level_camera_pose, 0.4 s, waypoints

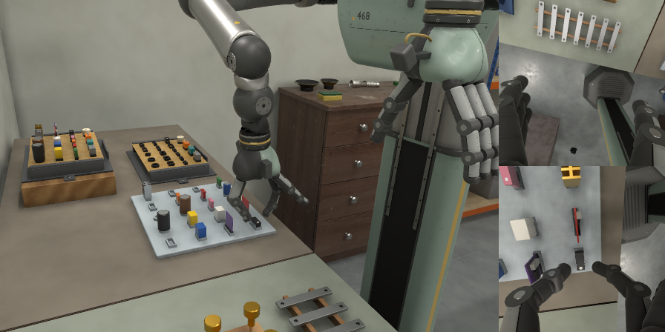R 29 397 749, 7 100 5, 91 -8 41, 26, tips 0 -23 145, 23 103 129, 0 21 147, -23 101 131. L 229 161 490, 1 100 0, -55 1 84, 126, tips 0 76 145, 23 -74 147, 0 -74 147, -23 -74 147. Base. Camera 433, 1 37 93, 100 -3 0
R507599437507600505591492541026t500500500i500500500m500500500r500500500 L557540373501600500445501584126t500500500i500500500m500500500r500500500 B500500500

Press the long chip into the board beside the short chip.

R507601437507600504591492541026m500500499r500502498 L557540373501600499445501584126
